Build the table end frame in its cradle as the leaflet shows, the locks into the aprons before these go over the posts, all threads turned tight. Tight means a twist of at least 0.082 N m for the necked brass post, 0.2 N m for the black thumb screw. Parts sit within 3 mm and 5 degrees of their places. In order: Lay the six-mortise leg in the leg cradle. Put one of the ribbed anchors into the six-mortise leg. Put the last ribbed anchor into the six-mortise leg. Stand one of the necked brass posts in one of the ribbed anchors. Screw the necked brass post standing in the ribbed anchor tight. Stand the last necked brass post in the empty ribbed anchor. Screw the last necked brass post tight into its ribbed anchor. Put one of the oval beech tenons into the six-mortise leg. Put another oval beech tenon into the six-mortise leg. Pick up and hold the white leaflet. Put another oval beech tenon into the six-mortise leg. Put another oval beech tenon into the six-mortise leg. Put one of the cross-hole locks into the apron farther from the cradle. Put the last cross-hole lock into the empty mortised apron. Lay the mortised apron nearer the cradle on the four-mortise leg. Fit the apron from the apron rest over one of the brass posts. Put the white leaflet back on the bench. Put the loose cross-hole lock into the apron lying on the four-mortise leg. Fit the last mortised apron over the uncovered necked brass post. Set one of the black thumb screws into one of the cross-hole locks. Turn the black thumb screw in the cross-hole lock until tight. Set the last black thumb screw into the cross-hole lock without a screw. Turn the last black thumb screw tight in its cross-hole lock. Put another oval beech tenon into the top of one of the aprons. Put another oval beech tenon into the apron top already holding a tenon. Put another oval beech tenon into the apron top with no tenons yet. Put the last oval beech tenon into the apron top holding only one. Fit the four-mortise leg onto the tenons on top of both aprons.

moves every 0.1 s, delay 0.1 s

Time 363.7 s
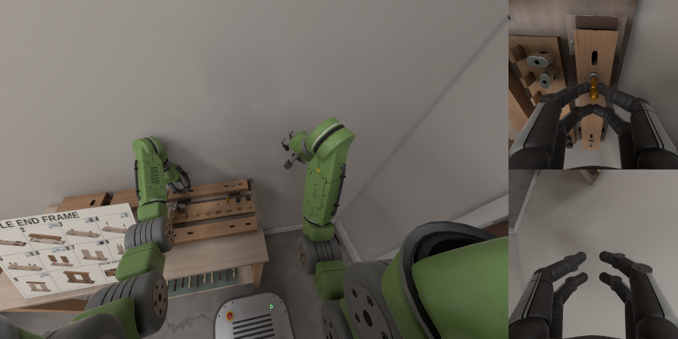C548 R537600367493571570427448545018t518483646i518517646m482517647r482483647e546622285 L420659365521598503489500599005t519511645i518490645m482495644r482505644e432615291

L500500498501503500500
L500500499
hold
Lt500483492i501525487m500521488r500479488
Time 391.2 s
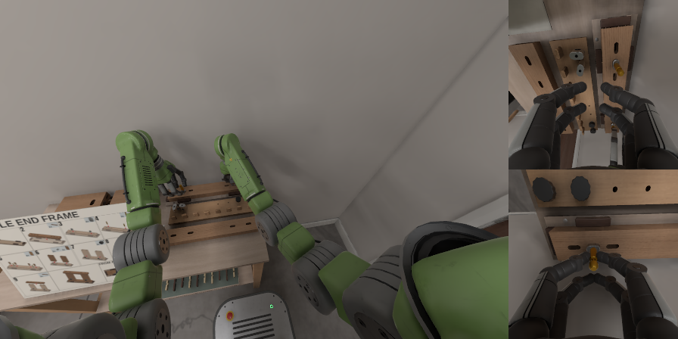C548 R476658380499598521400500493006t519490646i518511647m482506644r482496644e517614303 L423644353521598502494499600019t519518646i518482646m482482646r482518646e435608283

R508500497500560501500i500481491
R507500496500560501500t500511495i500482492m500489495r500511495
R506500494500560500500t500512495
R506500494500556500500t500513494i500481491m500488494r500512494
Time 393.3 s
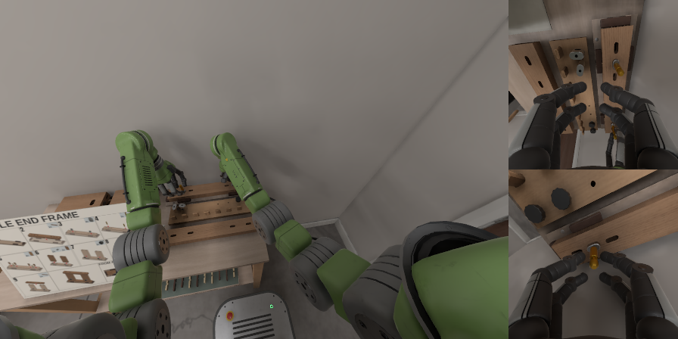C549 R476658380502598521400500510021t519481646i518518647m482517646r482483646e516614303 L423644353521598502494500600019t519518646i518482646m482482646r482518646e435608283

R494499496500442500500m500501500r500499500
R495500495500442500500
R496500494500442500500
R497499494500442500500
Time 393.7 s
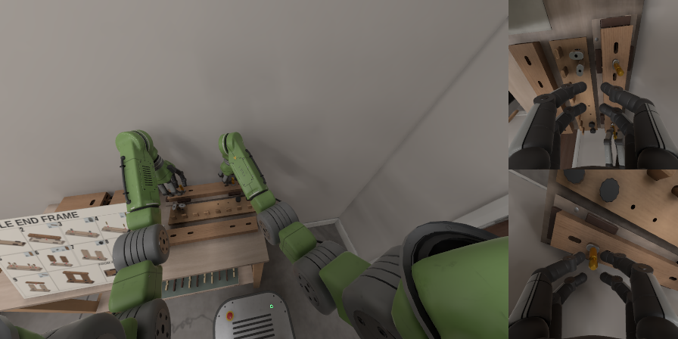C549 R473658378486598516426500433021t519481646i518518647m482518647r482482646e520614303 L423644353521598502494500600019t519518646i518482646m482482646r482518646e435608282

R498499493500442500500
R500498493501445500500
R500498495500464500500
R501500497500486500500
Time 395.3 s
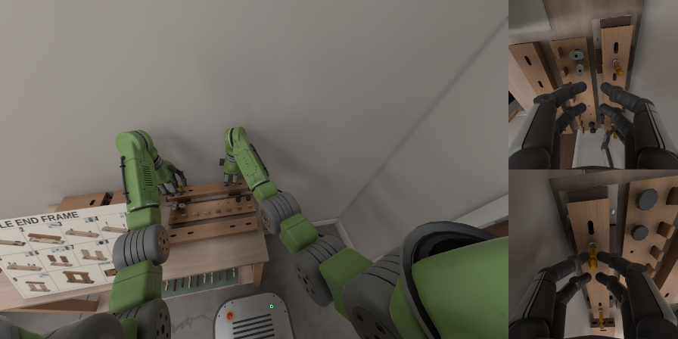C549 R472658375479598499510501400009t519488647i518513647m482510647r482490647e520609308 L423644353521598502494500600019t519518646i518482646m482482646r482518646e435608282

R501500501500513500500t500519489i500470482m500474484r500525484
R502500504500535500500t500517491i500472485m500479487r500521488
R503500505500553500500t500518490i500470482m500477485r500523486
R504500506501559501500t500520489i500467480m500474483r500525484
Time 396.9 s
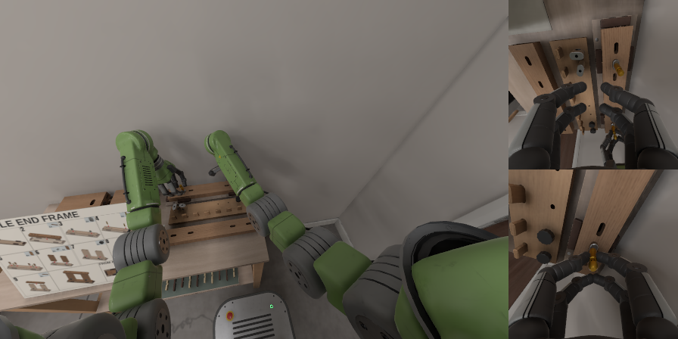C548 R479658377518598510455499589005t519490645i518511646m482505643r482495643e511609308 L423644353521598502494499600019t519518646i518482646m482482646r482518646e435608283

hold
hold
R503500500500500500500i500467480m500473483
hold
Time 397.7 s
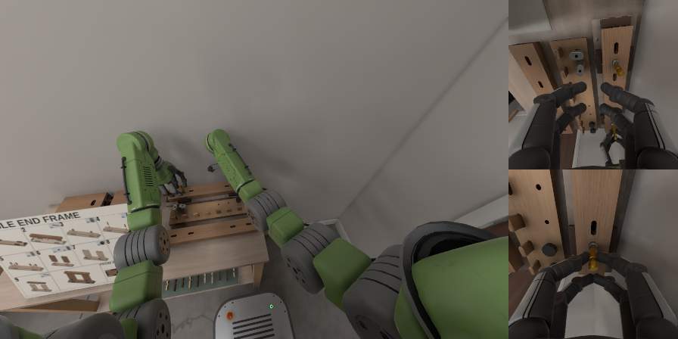C548 R480659377520598506475499597006t519489645i518511646m482505644r482495644e511607309 L423645353521598502494500600019t519518646i518482646m482482646r482518646e435608283

R503498501500489500500t500499500i500501500m500501500r500499500
R501499502500472500500t500500499i500502499m500501499r500499499
R498499503500454500500t500499499i500502499m500502499r500498499
R496499503500444500500t500497500i500504500m500503500r500497500
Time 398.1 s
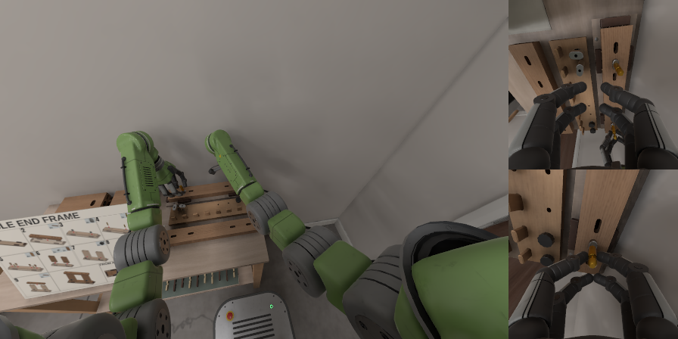C549 R480659378518598511449499586010t519486646i518513646m482507644r482492644e511609308 L423645352521598502494500600019t519518646i518482646m482482646r482518646e435608282

R496499503500442500500t500497500i500503500m500503500
R495500502500442499500t500499500i500503500m500504500r500496500
R494500501500441500500t499499501m500506502r500494502
R494499499501441500500t499499501i500502501m500507502r500494502
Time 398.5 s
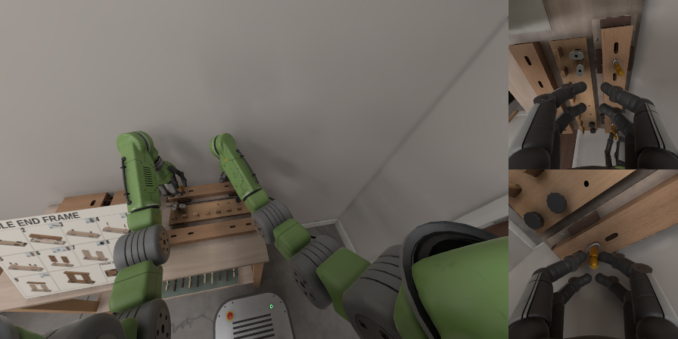C549 R477659380505598521402500520016t519484645i518516646m482511644r482489644e515614304 L423645353521598502494500600019t519518646i518482646m482482646r482518646e435608282

R495499498501442500500t499498501m500506502r500495502
R495499496500442500500r500496501
R495500495500442500500i500501500r500497501
R496499495500442500500
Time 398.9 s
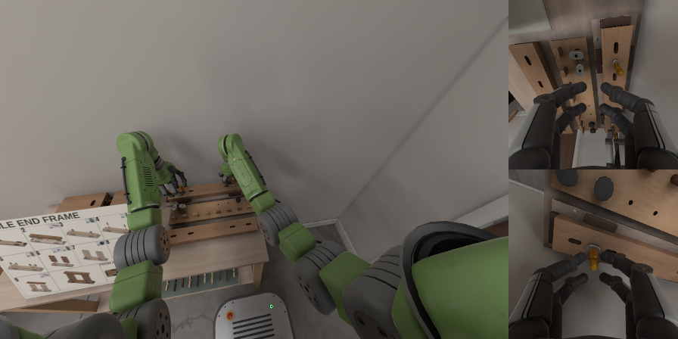C549 R473659379488598517419500441020t518482646i518518647m482517646r482483646e519616303 L423645353521598502494500600019t519518646i518482646m482482646r482518646e435608282

R497499493500442499500m500501501
R498498493500442500500
R499499493500445500500
R500499495500464500500
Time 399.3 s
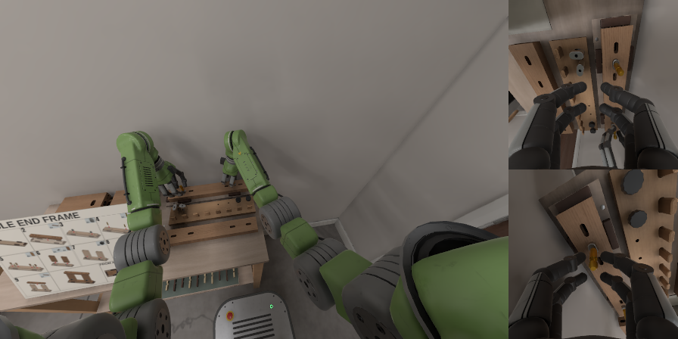C549 R472659376479598503488501401020t518482647i518519646m482518647r482482646e520612306 L423645353521598502494499600019t519518646i518482646m482482646r482518646e435608283

hold
hold
hold
hold
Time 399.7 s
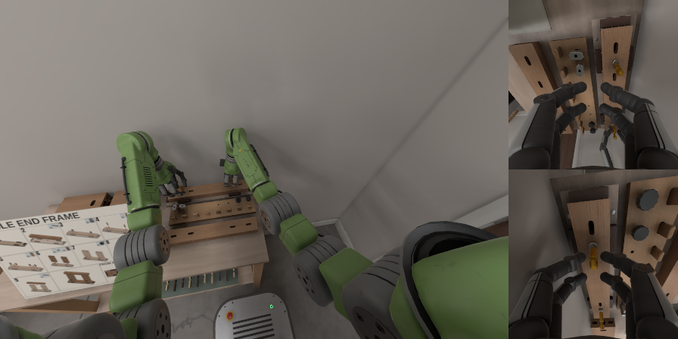C549 R472659375479598499510501400020t518482647i518519646m482518647r482482646e520609308 L423645352521598502494500600019t519518646i518482646m482482646r482518646e435608282

Rt500503500i500498500m500496500r500502500
R501500499t500505500i500495500m500494500r500504500
Rr500505500
Rt500505500i500495500m500494500r500505500
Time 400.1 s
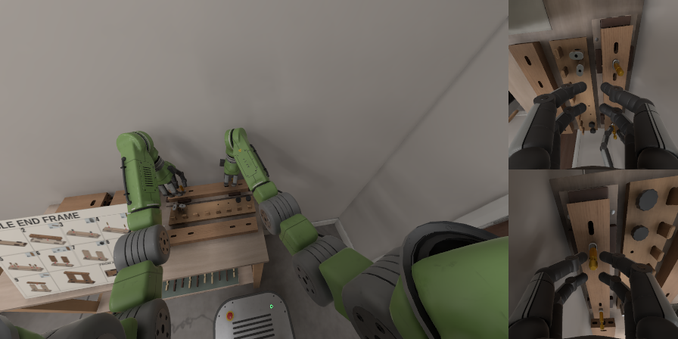C549 R472659375479598499510501400014t518486647i518516647m482515647r482484646e520609308 L423645352521598502494500600019t519518646i518482646m482482646r482518646e435608282

Rt500504500i500495500r500505500
Rt500501500i500499500m500498499r500501500
Rt500510495i500485493m500485492r500514493
Rt500520489i500472484m500473484r500526485
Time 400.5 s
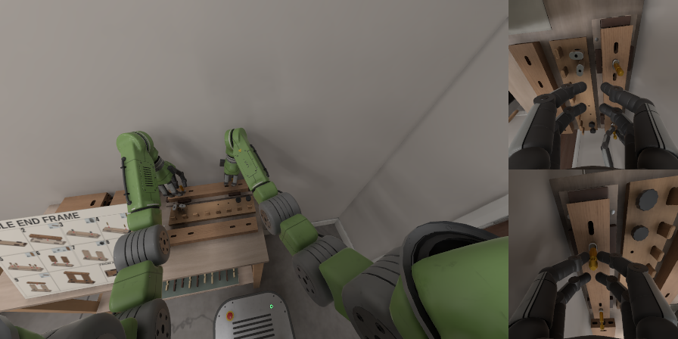C549 R472659375479598499510501400009t518488647i518513647m482510646r482488646e520609308 L423645352521598502494500600019t519518646i518482646m482482646r482518646e435608282

R501499499500503500500t500521488i500470482m500473483r500527484
R501500501500523500500t500521489i500471484m500476486r500524487
R501500504500546500500i500470483m500476486r500524486
R503500505500558501500t500521488i500469482m500475485r500525485
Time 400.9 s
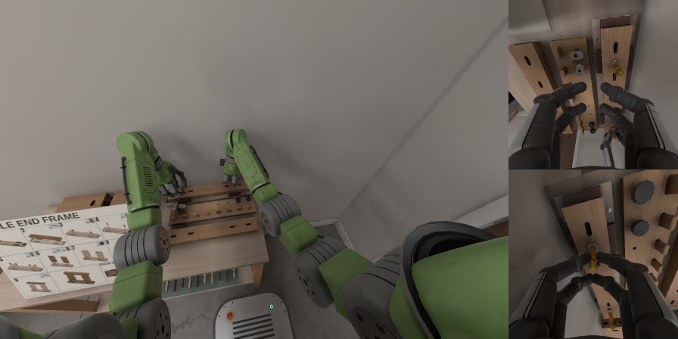C549 R472659376480598503488500401005t518490645i518511645m482504643r482494643e520610307 L423645352521598502494500600019t519518646i518482646m482482646r482518646e435608282

R504500505500560501500
R506500504500560500500t500521489i500470483m500476485r500524485
R506500504500560500500
R507500502500560500500
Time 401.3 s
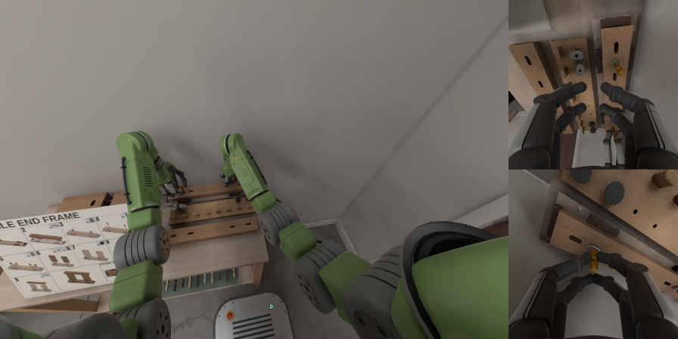C549 R474659379488598517418500443005t518490645i518511645m482504643r482494643e520615303 L423645353521598502494500600019t519518646i518482646m482482646r482518646e435608283

R508500501500560500500
R509500500500560500500t501520490i500471484m500477486r500524486
R509500499501560500500
R509500497501560500500
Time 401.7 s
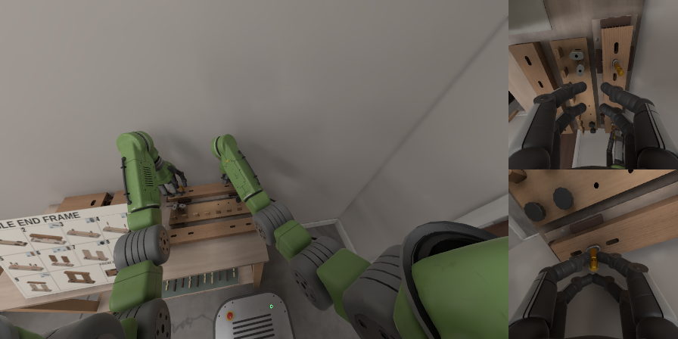C548 R477659379505598520403500525005t518491645i518511645m482504643r482494644e516615303 L423645353521598502494499600019t519518646i518482646m482482646r482518646e435608283

R508500496500560500500t500519490i500472485m500478487r500523487
R507501495500560501500
R507500495500557501500t499518491m500479488r500522488
R505500496500537500500i500473486r500521488
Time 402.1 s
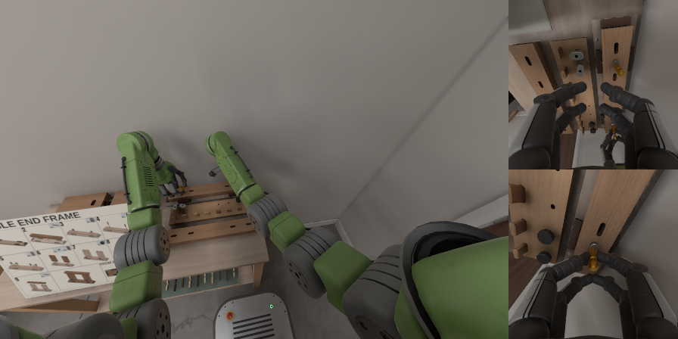C548 R479659377518598510455499589005t519490646i518511645m482504643r482494644e512610307 L423645353521598502494499600019t519518646i518482646m482482646r482518646e435608283

hold
Ri500474486
R504500500500500500500
Rt500514493i500480491m500484492r500516492
R504499500500499500500t500505498i500493498m500494498r500506498
R504499501500497500500t500499500i500501500m500501500r500499500
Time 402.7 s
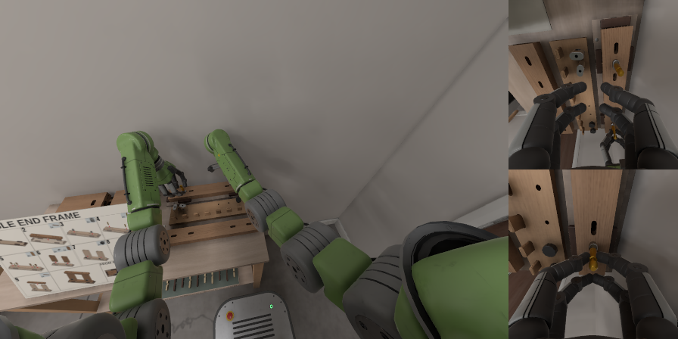C548 R480659377520598505476500597005t518490646i518511645m482504644r482494644e511608310 L423645353521598502494499600019t519518646i518482646m482482646r482518646e435608283

R504499501500494500500t500499500r500499500
R504499501500488500500t500499499i500502499m500501499r500499499
R501499502500471500500t500499500i500502500m500502500r500498500
R498499503500454500500t500495500i500505500m500507500r500495500
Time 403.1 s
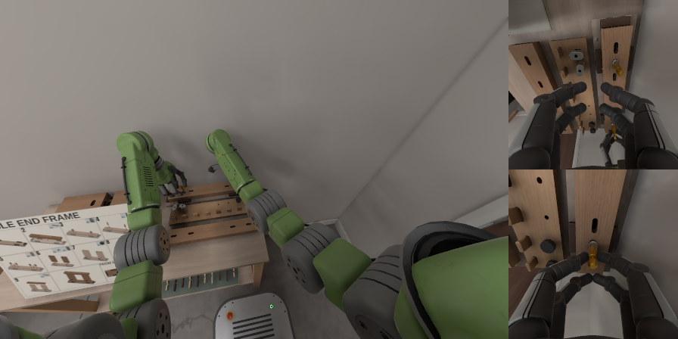C549 R481659377520598507468500595009t518487646i518513646m482506644r482491644e511609309 L423645353521598502494500600019t519518646i518482646m482482646r482518646e435608282

R495499503500444500500m500509502r500493502
R495499503500442500500t500496500i500504501m500509502r500493502
R495499502500442500500m500507502r500495502
R494500500500442500500r500497501
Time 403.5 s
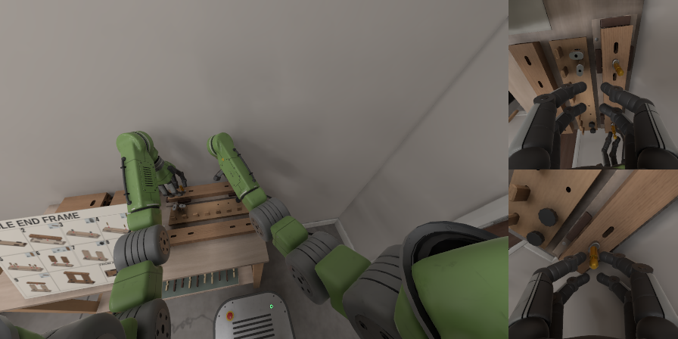C549 R478659379510598518413500549019t518483646i518517646m482514645r482485646e514613305 L423645352521598502494500600019t519518646i518482646m482482646r482518646e435608282

R494500499500442500500r500498500
R494499498500442500500
R494499497501442500500r500499500
R494499495501441500500
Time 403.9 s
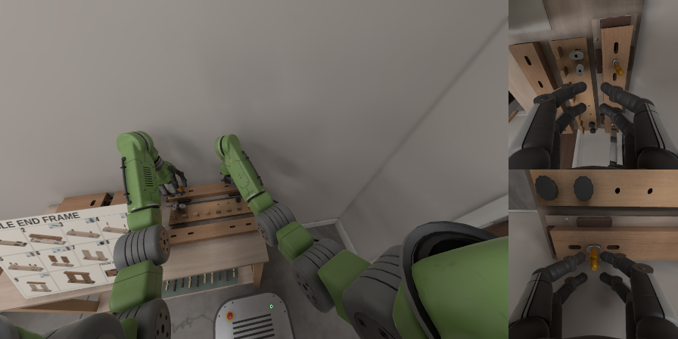C549 R475659379494598520405500469020t518482646i518518647m482518646r482482646e518616303 L423645353521598502494500600019t519518646i518482646m482482646r482518646e435608282

R496499493500441500500
R497499493500442500500
R498499493500442500500m500501500
R500499493500446500500
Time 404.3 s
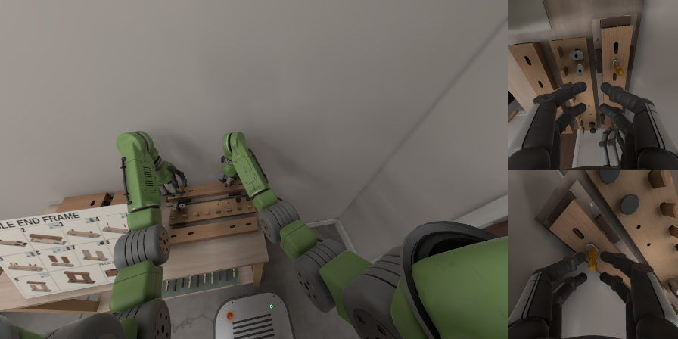C549 R472659377481598509459501409020t518482646i518518647m482518646r482482646e520614305 L423645353521598502494499600019t519518646i518482646m482482646r482518646e435608282

R500499494500465500500
R501499497500486500500
R501499498500497500500
hold
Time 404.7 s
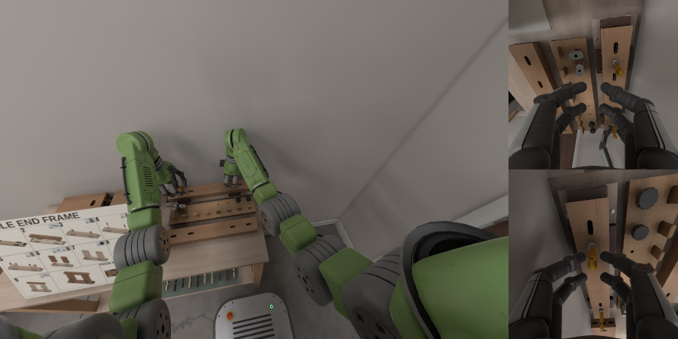C549 R471659375479598498510501400020t518482646i518518647m482519646r482482646e520610308 L423645352521598502494500600019t519518646i518482646m482482646r482518646e435608282

hold
Rt500502500i500497500m500498500r500502500
Rt500504500i500495500m500496500r500504500
R501499500i500495500r500504500
